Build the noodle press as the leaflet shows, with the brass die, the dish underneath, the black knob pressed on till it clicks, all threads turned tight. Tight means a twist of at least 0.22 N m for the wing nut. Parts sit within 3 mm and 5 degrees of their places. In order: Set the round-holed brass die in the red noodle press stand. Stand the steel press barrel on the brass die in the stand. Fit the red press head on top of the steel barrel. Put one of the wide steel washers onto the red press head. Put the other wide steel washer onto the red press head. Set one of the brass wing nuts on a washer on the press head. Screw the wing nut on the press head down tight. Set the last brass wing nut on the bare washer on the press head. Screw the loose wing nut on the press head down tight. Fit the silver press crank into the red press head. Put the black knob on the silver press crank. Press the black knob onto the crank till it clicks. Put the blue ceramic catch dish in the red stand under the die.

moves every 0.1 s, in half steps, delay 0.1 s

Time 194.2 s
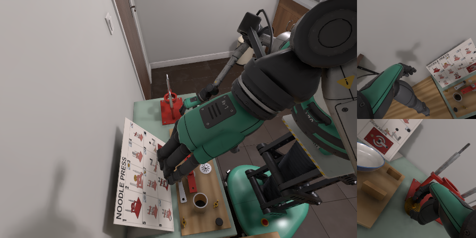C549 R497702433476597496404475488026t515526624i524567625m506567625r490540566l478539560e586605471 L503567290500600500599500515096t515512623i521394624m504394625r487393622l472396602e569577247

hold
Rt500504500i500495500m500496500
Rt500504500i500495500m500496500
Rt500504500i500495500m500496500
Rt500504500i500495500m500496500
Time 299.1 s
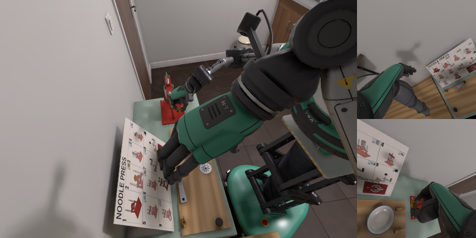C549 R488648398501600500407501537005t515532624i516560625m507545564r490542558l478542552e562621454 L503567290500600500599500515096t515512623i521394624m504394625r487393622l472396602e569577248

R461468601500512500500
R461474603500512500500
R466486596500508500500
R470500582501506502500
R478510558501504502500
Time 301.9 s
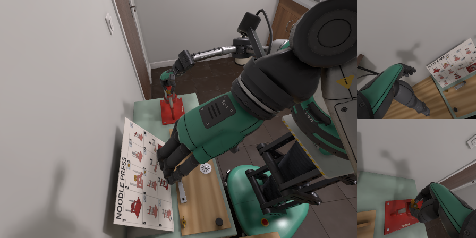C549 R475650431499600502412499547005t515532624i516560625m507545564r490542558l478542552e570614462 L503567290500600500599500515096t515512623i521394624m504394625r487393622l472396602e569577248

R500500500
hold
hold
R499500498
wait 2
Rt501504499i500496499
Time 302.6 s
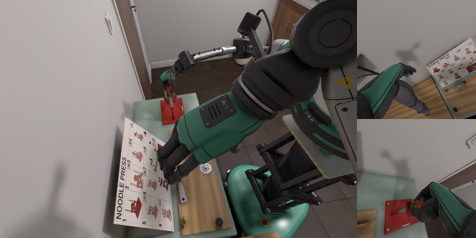C549 R475650431499600502412499547007t515532625i515561625m507545564r490543557l478542552e570614462 L503567290500600500599500515096t515512623i521394624m504394625r487393622l472396602e569577248

Rt500501500i500499500
Rt500499500i500501500
Rt500499500i500501500
Rt500498500i500502500
Rt501497500i500502500
Rt500493500i499507500m500500502r500500502l500499502
Rt500490500i500511500m500498504r500498504l500498503
Ri500509500m500500503r500500504l500499502
Ri500505500m499500506r500498506l501498503
Rt500498500m499500506l501498503
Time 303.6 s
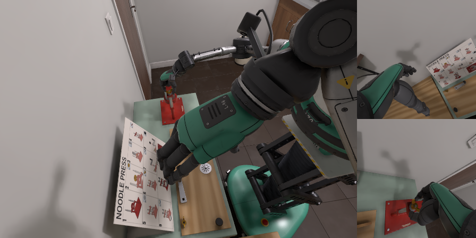C549 R475650431499600502412499547022t515521625i515572625m507544567r490541561l478540555e570615462 L503567290500600500599500515096t515512623i521394624m504394625r487393622l472396602e569577248

hold
Rm500500502l500500502
Rm500500501r500500501
R504496501m500500501
R514488505498500499500l500501501
R523482508496500499500
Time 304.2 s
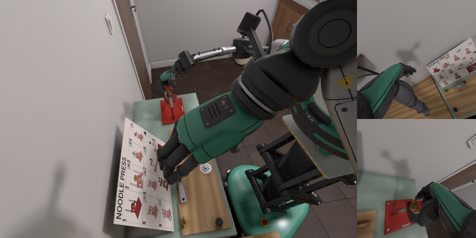C549 R475650431499600502412499547025t515519625i515574625m506543574r490540566l479538558e570614462 L503567290500600500599500515096t515512623i521394624m504394625r487393622l472396602e569577248

R528486511
R536496509
R543500499
R543500484
R530498463
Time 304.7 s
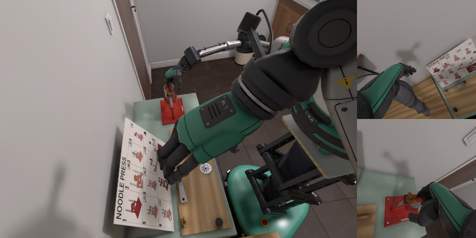C549 R482648432499600500412499547025t515519625i515574625m506543574r490540566l479539559e577609467 L503567290500600500599500515096t515512623i521394624m504394625r487393622l472396602e569577248

R509500450
R482500449
R459500463i501496500
R447500489i501497500
R450502515
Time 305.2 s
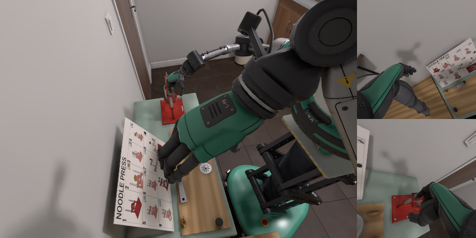C549 R483647423500600500412500547024t515519625i515573625m506543574r490540566l479539559e572614463 L503567290500600500599500515096t515512623i521394624m504394625r487393622l472396602e569577248

R468502542i500502500
R491500552i500504500
R518500553
R540500535i499505500
R552500509
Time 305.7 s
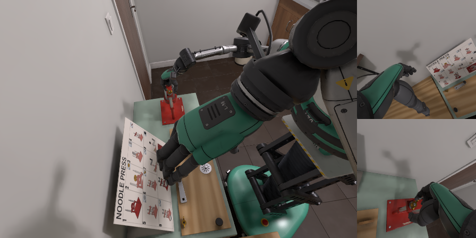C549 R477648431500600500411500546024t515519625i516572625m506543574r490540566l479539559e572613464 L503567290500600500599500515096t515512623i521394624m504394625r487393622l472396602e569577247

R551500482
R533498460i499498500
R509498450i500496500
R480500449i500494500
R461500463i501493500
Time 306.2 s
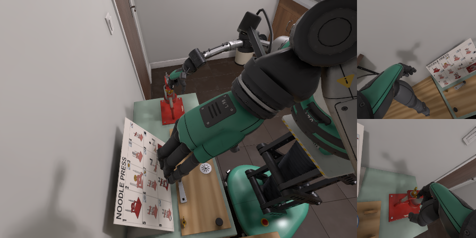C549 R486648427500600500412500547027t515519625i514579625m506543574r490540566l479539559e576610467 L503567290500600500599500515096t515512623i521394624m504394625r487393622l472396602e569577248

R449500487
R450500513i501497500
R467500540
R491502552i500503501
R520502553i500505501e537466531
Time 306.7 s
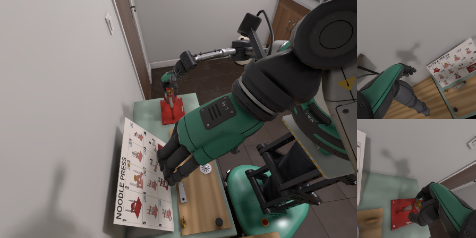C549 R476648426500600500411500546022t515519625i515569625m506543574r490540566l479539559e569616461 L503567290500600500599500515096t515512623i521394624m504394625r487393622l472396602e569577247

R541500537i500505501e547458537
R553500511i499504500e544458532
R551500482i499501499
R533498460
R509500450i500496499
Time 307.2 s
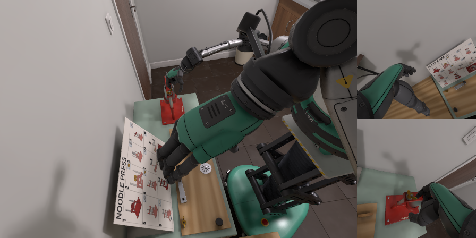C549 R484648432499600500412499547027t515519625i515579626m506543574r490540566l479539559e578608468 L503567290500600500599500515096t515512623i521394624m504394625r487393622l472396602e569577248

R480500449i500494500
R461500463i501494500
R449500487i501495500
R450500515i501498500
R467500540i500501500
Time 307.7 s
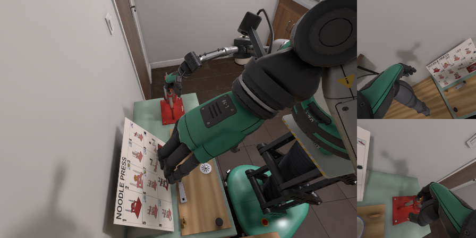C549 R480648423500600500412500547023t515519625i515571625m506543574r490540566l479539559e570615462 L503567290500600500599500515096t515512623i521394624m504394625r487393622l472396602e569577247

R491502552i500503501
R520500551i500505501
R541500537i499505501
R553498511i499504500
R549500483
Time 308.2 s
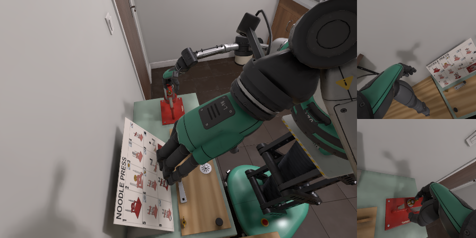C549 R479648432500600500411500547025t515519625i516575626m506543574r490540566l479539559e574612465 L503567290500600500599500515096t515512623i521394624m504394625r487393622l472396602e569577247

R533500460i499498499
R511500449
R483500451i500494499
R461500463i501494500
R449500487i502495500
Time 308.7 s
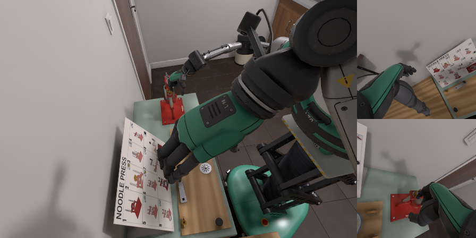C549 R485649425500600500412500547026t515519625i513577625m506543574r490540566l479539559e574612465 L503567290500600500599500515096t515512623i521394624m504394625r487393622l472396602e569577248

R450500513i501498500
R465500540
R490500554i500503501
R520500553i500505501
R540500535i499505501
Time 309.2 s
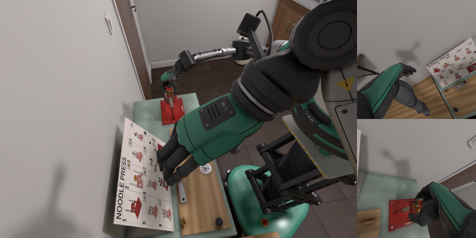C549 R476649429500600500411500547022t515519625i516570625m506543574r490540566l479539559e570616462 L503567290500600500599500515096t515512623i521394624m504394625r487393622l472396602e569577247

R552500509i499504501
R552500484i499501500
R535500468
R515498463i500496499
R498500468i500494499
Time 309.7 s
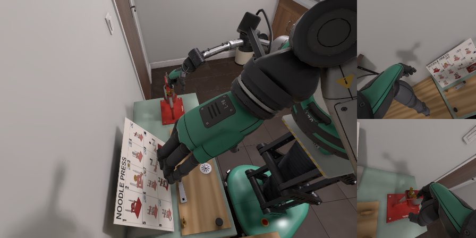C549 R486649430499600500412499547028t515519625i514580626m506543574r490540566l479539559e578609468 L503567290500600500599500515096t515512623i521394624m504394625r487393622l472396602e569577247

R491498475i501493499
R491498484i502493500
R494498487i502493500
Ri502493500
R498492492e496494499
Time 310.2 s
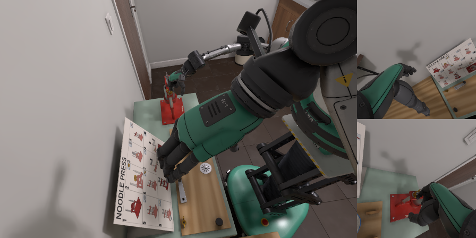C549 R485649426500600500412500548026t515519625i513577625m506543574r490540566l479539559e575613465 L503567291500600500599500515096t515512623i521394624m504394625r487393622l472396602e569577248

R502480499i503493500e501486504
R492470508i503493499e499488502
R454474523e478506487
R430486531500488500500i500502500e467516478
R446498523499454498500i499504501
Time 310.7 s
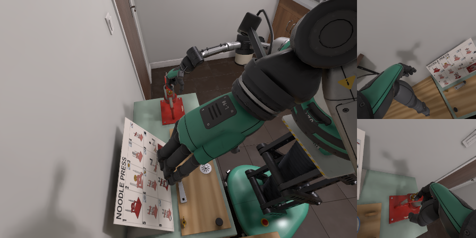C549 R482644428500600500412500547022t515519625i517569625m506543574r490540566l479539559e573612465 L503567290500600500599500515096t515512623i521394624m504394625r487393622l472396602e569577247

R478500510500422500500i499504501
R499500504501406502500
R502496501499414502500i499501500
R501496502499448502500
hold
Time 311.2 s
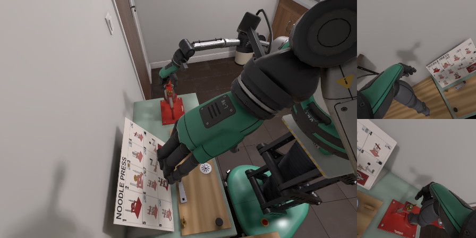C549 R475644431501600500400501490024t515519625i515574626m506544574r490540566l479539559e576609467 L503567290500600500599500515096t515512623i521394624m504394625r487393622l472396602e569577247

hold
hold
R502498499500462500500
R502498499500430500500
R500498500500442500500
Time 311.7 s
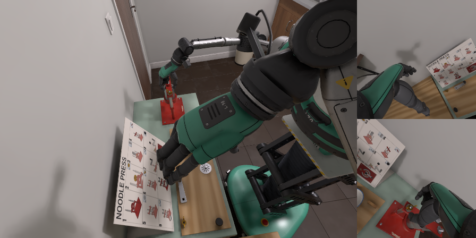C549 R475644431500600500403500475025t515519625i515574626m506544574r490540566l479539559e576609467 L503567290500600500599500515096t515512623i521394624m504394625r487393622l472396602e569577247

R499500498500474500500
hold
hold
hold
hold
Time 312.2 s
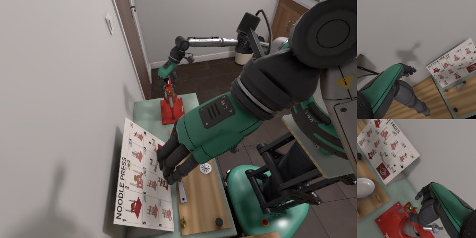C549 R475644431500600500413500450025t515519625i515574626m506544574r490540566l479539559e575610466 L503567290500600500599500515096t515512623i521394624m504394625r487393622l472396602e569577247

R501500502
hold
hold
R500500500500506500500t500506500i500494500
R500502500500514500500
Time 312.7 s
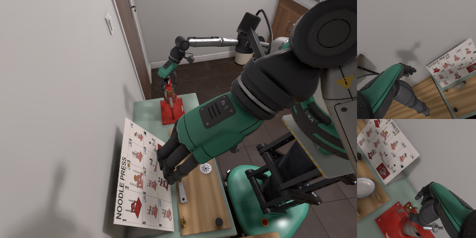C549 R475644431500600500413500450025t515519625i515574626m506544574r490540566l479539559e575610466 L503567290500600500599500515096t515512623i521394624m504394625r487393622l472396602e569577247

R500502500500524500500t500505500i500494500
R500504500500534500500t500505500i500495500
R500504500500540500500t500504499i500495499
R502506499500540500500t500502500i500498500
R500504500501540502500t500502499i500497499
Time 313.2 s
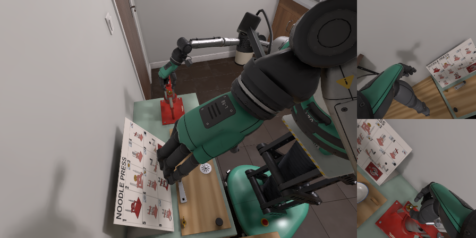C549 R475645431500600500404500471012t515528624i515565626m506543574r490540566l479539559e576609467 L503567290500600500599500515096t515512623i521394624m504394625r487393622l472396602e569577247

R500506500501538502500t500506498i501493498m500500498r500501498l500500498
R500510500500530500500t499500500i499500500m500500501r500501500l501500500
R500514500500520500500i499503501m500500501r500500501
R500514500500512500500l500500501
R500512500500506500500
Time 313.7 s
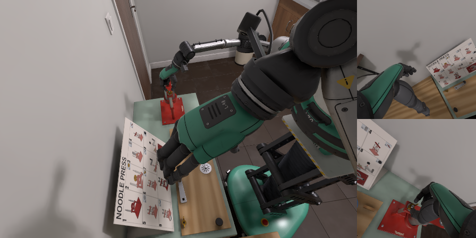C549 R475647431500600500400500499009t515530624i515564625m506543574r490541566l479539559e576610467 L503567290500600500599500515096t515512623i521394624m504394625r487393622l472396602e569577247

R502506499500514500500
R500502500500524500500
R500498500500532500500
R500498500500534500500
R500500500500534500500
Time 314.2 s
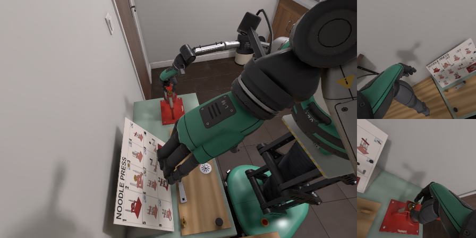C549 R475649431500600500401500515011t515529624i515565625m506543574r490540566l478539559e575611466 L503567290500600500599500515096t515512623i521394624m504394625r487393622l472396602e569577247

R500500500500534500500
R502500499500534500500t501500500
R502500499502534499500t502501500
R500500500502534499500
R500500500500534500500e477508483
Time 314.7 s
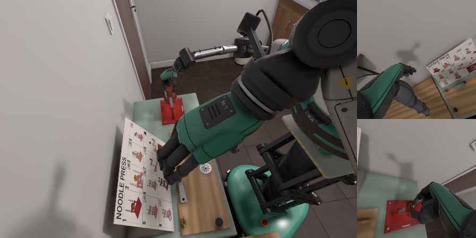C549 R475649431500600500410500543011t513528624i515565626m506543574r490540566l478539559e571615463 L503567290500600500599500515096t515512623i521394624m504394625r487393622l472396602e569577247

R502500499500534500500t504501500
R502498499500534500500
R502500499500534500500t505501500i499499499
R501500502500534500500
R502500499500534500500t506502500i499498499
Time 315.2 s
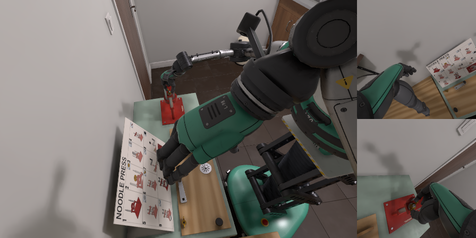C549 R475649431500600500426500567012t513528624i515566626m506543574r490540566l478539559e566618458 L503567290500600500599500515096t515512623i521394624m504394625r487393622l472396602e569577247

R502498499500532500500t505502500i500499500
R502498499502526499500t503506499i500495499m500500498r500500498l500500499
R502498499502518499500t503507498i500493498m500500497r500500497l501500497
R502500501500514500500m500500497r500500497
R502498501500512500500m500500497r500500497l501501497
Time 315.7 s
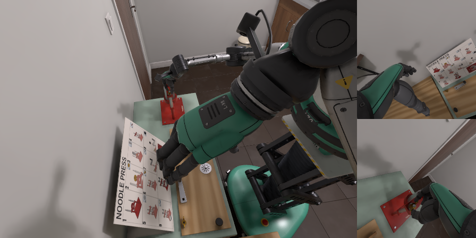C549 R475649431500600500443500582011t511529624i516565625m506544573r490540565l479539558e561620453 L503567290500600500599500515096t515512623i521394624m504394625r487393622l472396602e569577247

R502498501499512498500m500500497r500500497
R502498501499512498500m500500497r500500497l500500498
R502498501500512500500m500500497r500500497l500500498
R504498501500512500500
R504498501500514500500m500500497r499501498l500501498
